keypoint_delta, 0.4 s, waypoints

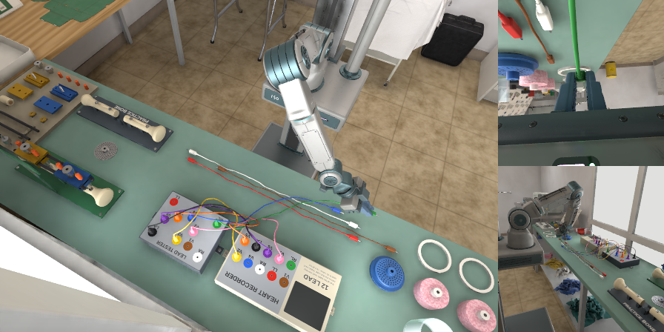R 444 876 357, 73 62 -30, 38 0 92, 12. Base. Camera 958, 4 86 51, 100 -5 0

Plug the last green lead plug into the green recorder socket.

R475411438448563561431563541 B500500500
